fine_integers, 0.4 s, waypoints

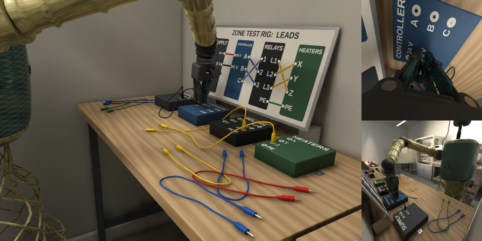R 819 -44 932, 1 18 -98, -100 -3 -2, 11. Base. Camera 195 -1133 1230, 42 86 -30, 90 -44 0
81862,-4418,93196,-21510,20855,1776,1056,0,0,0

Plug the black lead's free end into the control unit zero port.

81805,-4437,91562,-21624,20929,1748,43,-1,0,2
